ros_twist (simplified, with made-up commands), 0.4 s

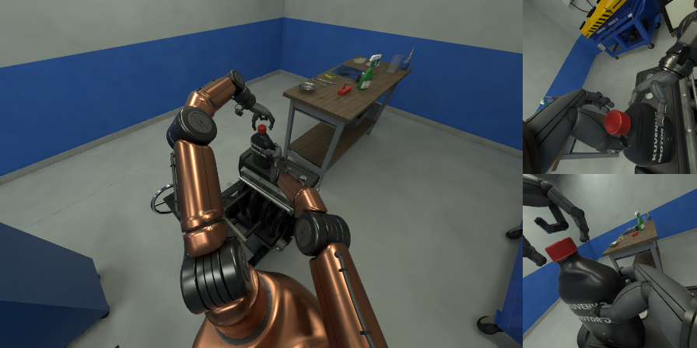R 498 490 1061, 0 97 -25, 100 0 -1, 48, tips 13 13 105, 18 73 106, 4 74 106, -11 74 102. L 502 516 1158, 2 -1 -100, -80 60 -2, 54, tips 12 -6 104, 20 -73 105, 5 -73 105, -8 -34 55. Camera 35 56 1604, 46 46 -76, 71 -71 0

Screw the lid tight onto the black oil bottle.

right_twist: {linear: {x: 0.000, y: 0.000, z: 0.000}, angular: {x: 0.00, y: 0.00, z: 0.00}}
right_gripper: {position: 0.034}
right_thumb: {thumb_x: 0.000, thumb_y: 0.000, thumb_z: 0.000}
right_index: {index_x: 0.000, index_y: 0.000, index_z: 0.000}
right_middle: {middle_x: 0.000, middle_y: 0.000, middle_z: 0.000}
right_ring: {ring_x: 0.000, ring_y: 0.000, ring_z: 0.000}
left_twist: {linear: {x: 0.000, y: -0.006, z: -0.002}, angular: {x: 0.01, y: 0.03, z: 1.56}}
left_gripper: {position: 0.054}
left_thumb: {thumb_x: 0.000, thumb_y: 0.000, thumb_z: 0.000}
left_index: {index_x: 0.000, index_y: 0.000, index_z: 0.000}
left_middle: {middle_x: 0.000, middle_y: 0.000, middle_z: 0.000}
left_ring: {ring_x: 0.000, ring_y: 0.000, ring_z: 0.000}
